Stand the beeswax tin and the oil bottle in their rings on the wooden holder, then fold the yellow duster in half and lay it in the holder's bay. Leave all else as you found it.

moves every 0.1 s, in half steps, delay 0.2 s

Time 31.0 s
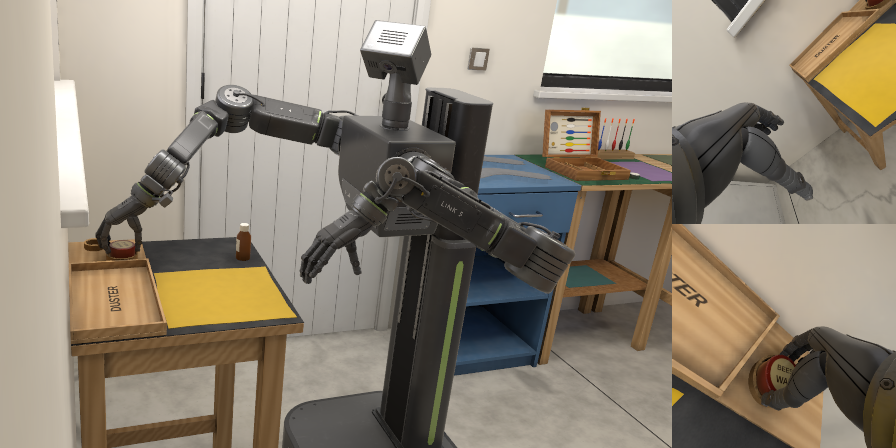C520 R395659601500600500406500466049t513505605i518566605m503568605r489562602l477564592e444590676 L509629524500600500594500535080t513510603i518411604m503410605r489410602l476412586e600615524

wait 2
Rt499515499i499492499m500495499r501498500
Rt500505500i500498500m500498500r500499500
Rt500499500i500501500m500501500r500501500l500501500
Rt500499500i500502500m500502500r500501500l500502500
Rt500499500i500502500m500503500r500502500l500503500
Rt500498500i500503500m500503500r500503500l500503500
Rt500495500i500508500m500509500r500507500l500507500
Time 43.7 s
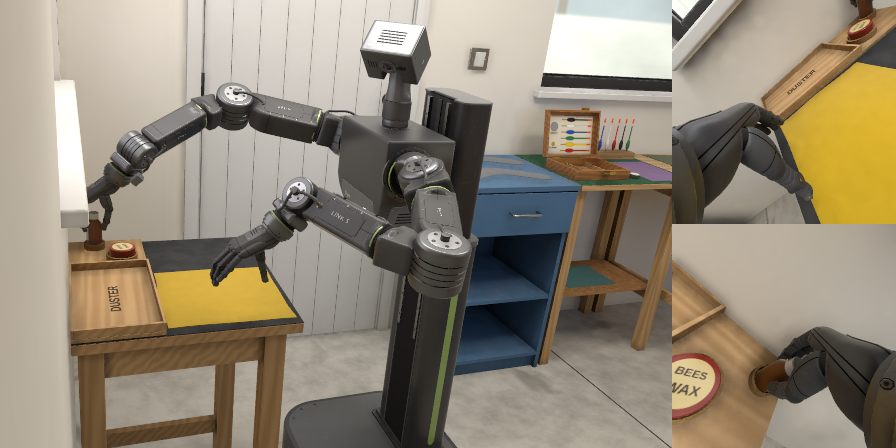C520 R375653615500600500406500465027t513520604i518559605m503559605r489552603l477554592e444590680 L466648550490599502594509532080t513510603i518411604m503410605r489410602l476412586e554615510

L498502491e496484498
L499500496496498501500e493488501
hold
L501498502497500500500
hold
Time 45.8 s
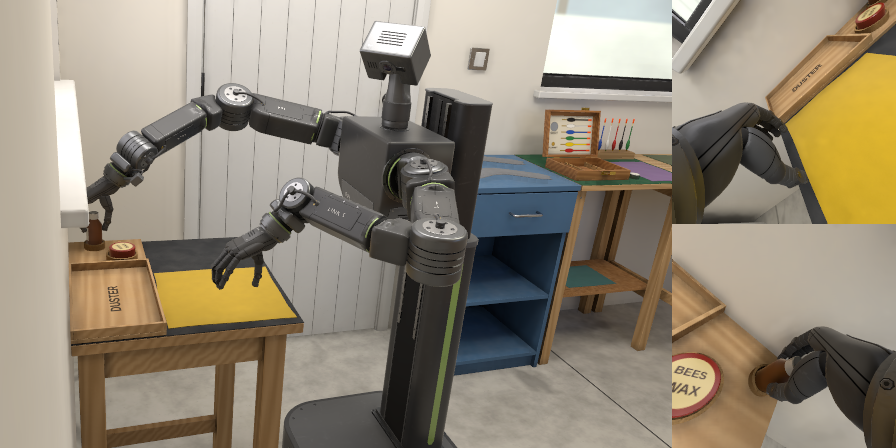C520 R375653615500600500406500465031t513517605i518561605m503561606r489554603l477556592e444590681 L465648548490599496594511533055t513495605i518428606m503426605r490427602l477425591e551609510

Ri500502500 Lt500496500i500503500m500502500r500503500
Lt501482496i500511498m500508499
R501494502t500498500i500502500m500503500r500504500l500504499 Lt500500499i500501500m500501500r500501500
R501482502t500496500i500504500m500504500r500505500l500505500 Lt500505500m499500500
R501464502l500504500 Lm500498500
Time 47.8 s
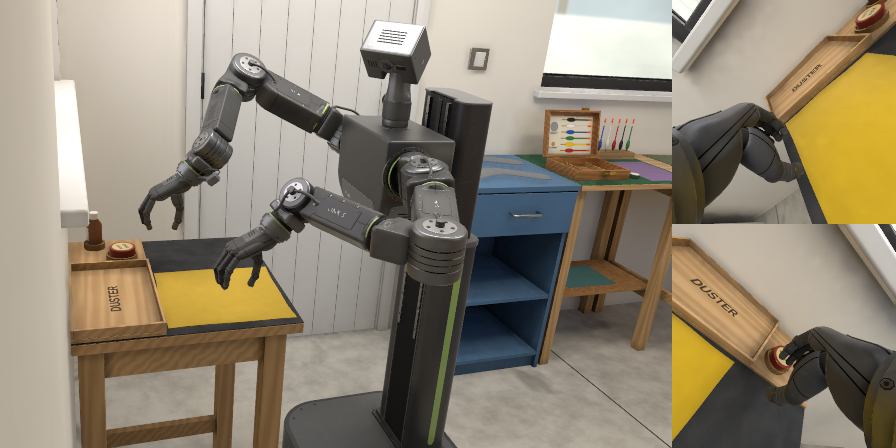C520 R419645603493600498406493466042t512512605i518567605m503567605r490567603l477569592e450571681 L465648548490599496594511533041t513488604i518434606m503433605r490433602l477431591e551609510

R610538471 L500530503
R590552478498500501500e507520431 L498550504
R564562485 L498560504
R536558493 L500556506
R517544498 L501542504
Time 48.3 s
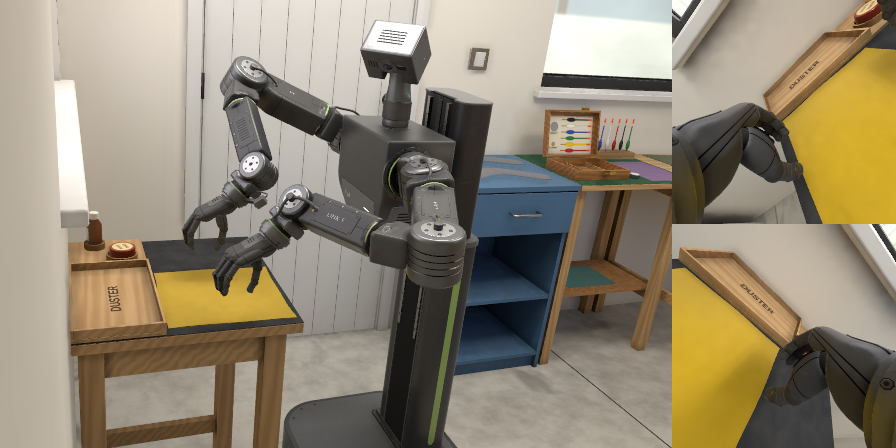C520 R444653596490599497406489467042t512512605i518567605m503567605r490567603l477569592e452572668 L465653548490599496594511533041t513488604i518434606m503433605r490433602l477431591e551611510

R507524502 L501524504
R503510503
L501500502
hold
hold
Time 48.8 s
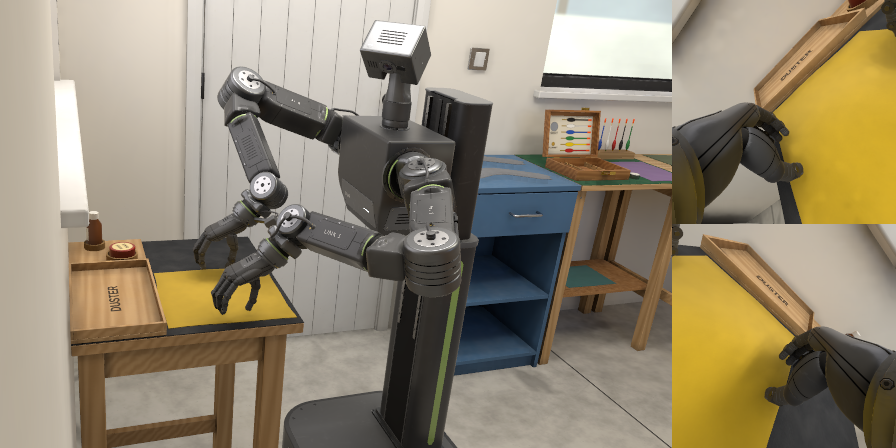C520 R448662595490599496406489467042t512512605i518567605m503567605r490567603l477569592e451577662 L465662549490599496594511533041t513488604i518434606m503433605r490433602l477431591e551614510

hold
R500504503 L500504503501500502500
R501508504500500503500 L500510503
R501512504 L501514502
R501512504 L501512502
R501510502 L501508502
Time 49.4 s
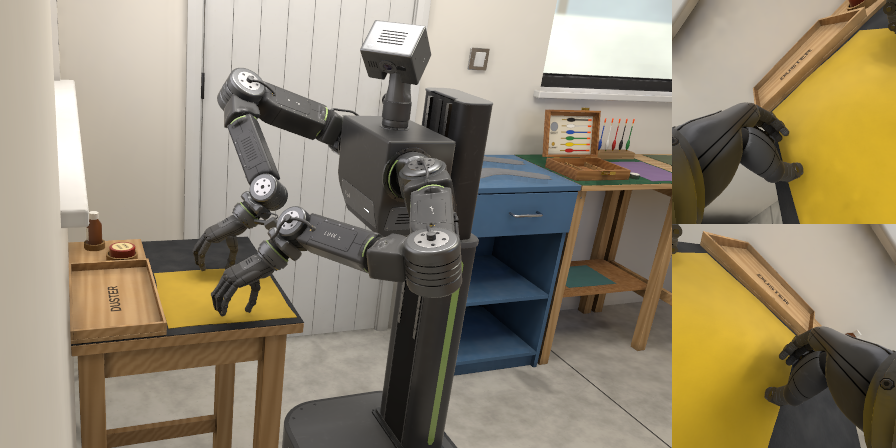C520 R448663596489599496406489467042t512512605i518567605m503567605r490567603l477569592e451578662 L465663549489599497594511533041t513488604i518434606m503433605r490433602l477431591e551614510

R501508502 L500506503
hold
hold
Rt501499500
hold
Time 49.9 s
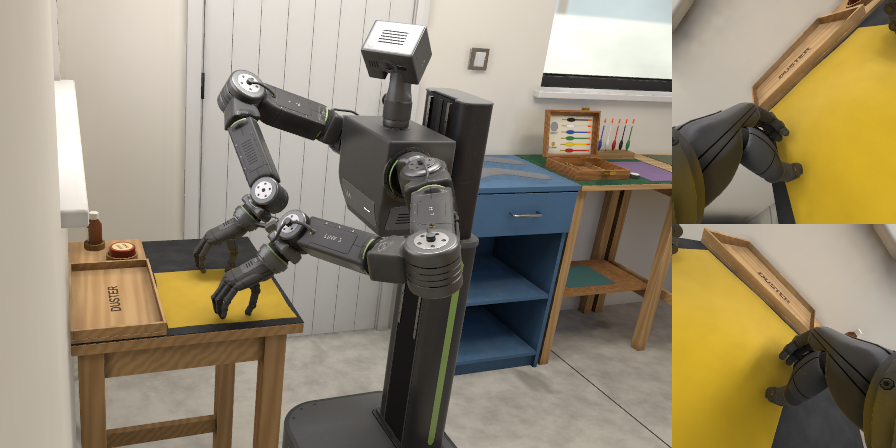C520 R448664596489599496406489467042t512513604i518567605m503567605r490567603l477569592e451579661 L465664549489599497594511533041t512487604i518434606m503433605r490433602l477431591e551615510

Lt501501501
R498504501
R494504500500500500500 L496504498
R487504498499500498500 L490506498497500500500
R483504496 L485506495
R480504496t502501501 L482506494
R480504496t502504501 L482506494
R480506496t502507501 L481506493t501494500
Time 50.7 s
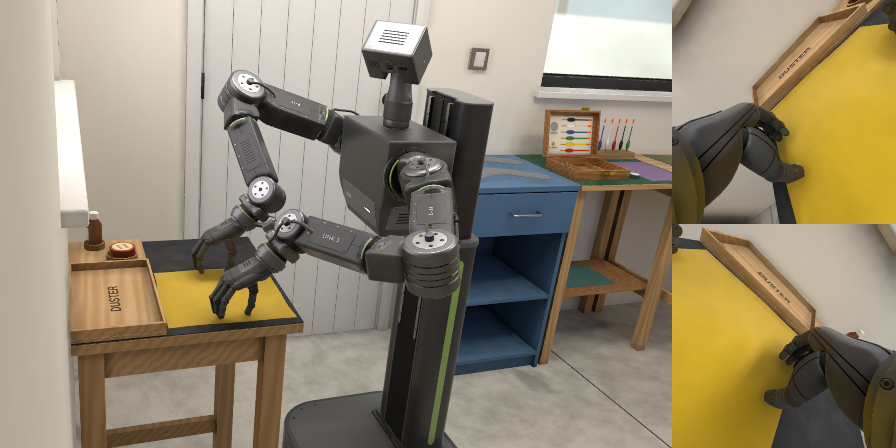C520 R447664595490599496406490467047t512508604i518567605m503567605r490567603l477569592e451579662 L464664548490599496594511533045t512491605i518434606m503433605r490433602l477431591e550615511

R479506494t502511500 L481506493t501490500
R479506494t502515500 L481506493t501486500
Rt502518500 L485506495t501483500
Rt502518499 Lt501481499
Rt502519499 Lt501480499
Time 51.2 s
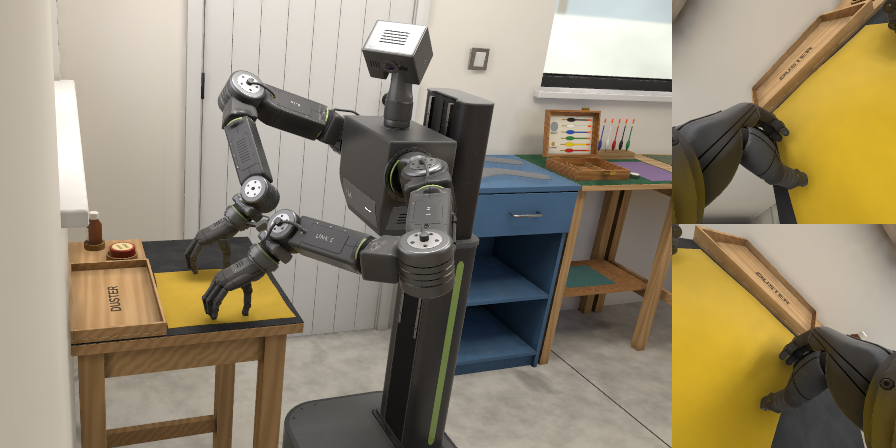C520 R444664594491600496406490467052t512502605i518567605m503567605r490567603l477569592e450580663 L461664547491599496594510533052t513499605i518434606m503433605r490433602l477431591e547616511

Rt502518498 Lt501480498
Rt502516498 Lt501482498
Rt501514498
Rt501510499
Rt500506499 Lt501493499
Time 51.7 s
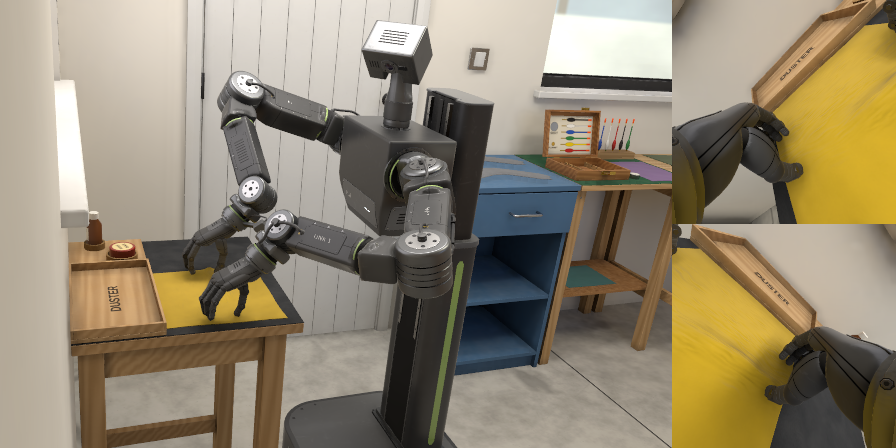C520 R443665594491600496406490467039t514515604i518567605m503567605r490567603l477569592e450580663 L460665547490599496594510533038t513485604i518434606m503433605r490433602l477431591e547616511

R498502501503500495500t500502500 L497502500502500493500t501496500
R496500501507500483500t499499500 L496502501507498483500t501498500
R501500502507500483500t499497501 L500502503507498483500t500501500
R510500505t499501501i500498500m500498500r500498500 L510500505504500489500t500497500i500502500m500501500r500502500l500503500
R514500507t499502501i500495500m500495500r500495500l500496500 L514500507t500497501i500505500m500504501r500505500l500506500
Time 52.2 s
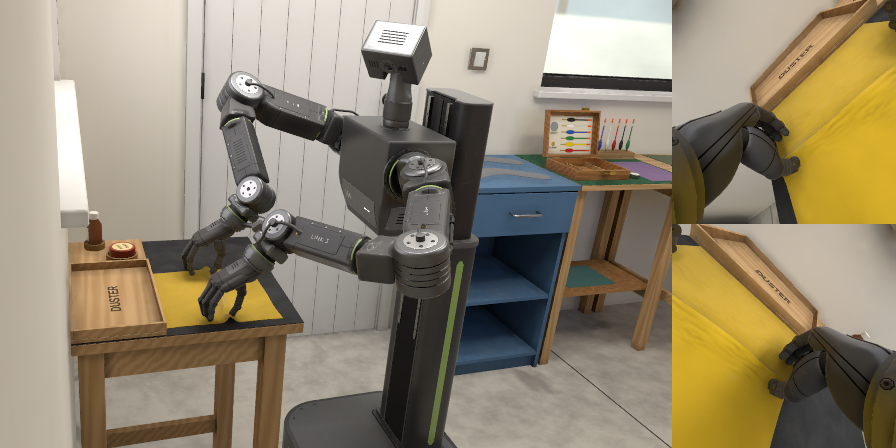C520 R442665594494600498406494467033t514522603i518567605m503567605r490567603l477569592e450580663 L459665546494600498594506533034t513480604i518434606m503433605r490433602l477431591e546616511

R514500507r500494500 L514500507498500501500t500499501l500506500
R510500505500500503500t499502500i500495500m500495500r500494500l500496500 L511500506498500504500t500499501i500506500m500505500r500505500l500506500
R508500503498500504500t499502500i500495500m500495500r500494499l500496500 L510500505498500504500t500498500i500506499m500506499r500505500l500505500
R508500503498500507500i500495500m500495500r500494500l500496500 L508502503498500507500t500498500i500506499m500506499r500505500l500505500
R510500505497500508500i500495500m500494500r500494500l500496500 L508500503498500507500t500498500i500505500m500505500r500505500l500505500
